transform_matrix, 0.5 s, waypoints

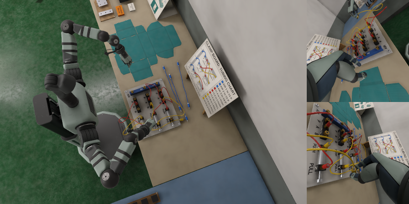R 438 -234 956, 16 -8 -98, 71 70 6, 4, tips 12 27 104, 13 49 106, 6 38 54, -8 35 48. L 421 227 988, -1 0 -100, -45 89 0, 13, tips 12 -22 104, 13 -57 106, 6 -37 62, -8 -34 55. Base. Camera 389 -598 2408, 8 33 -94, 94 -33 -4
right matrix: -0.683 0.713 0.157 0.438 0.711 0.698 -0.083 -0.234 -0.169 0.055 -0.984 0.956; gripper: 0.004; thumb: 0.012 0.027 0.104; index: 0.013 0.049 0.106; middle: 0.006 0.038 0.054; ring: -0.008 0.035 0.048
left matrix: -0.891 -0.454 -0.008 0.421 -0.454 0.891 0.000 0.227 0.007 0.004 -1.000 0.988; gripper: 0.013; thumb: 0.012 -0.022 0.104; index: 0.013 -0.057 0.106; middle: 0.006 -0.037 0.062; ring: -0.008 -0.034 0.055
base: 0.000 0.000 0.000

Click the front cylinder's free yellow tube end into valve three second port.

right matrix: -0.569 0.780 -0.262 0.416 0.672 0.624 0.400 -0.135 0.475 0.052 -0.878 0.963; gripper: 0.000; thumb: 0.014 0.038 0.100; index: 0.015 0.037 0.102
left matrix: -0.891 -0.454 -0.008 0.421 -0.454 0.891 -0.001 0.227 0.007 0.003 -1.000 0.988; index: 0.013 -0.058 0.105; middle: 0.005 -0.037 0.062
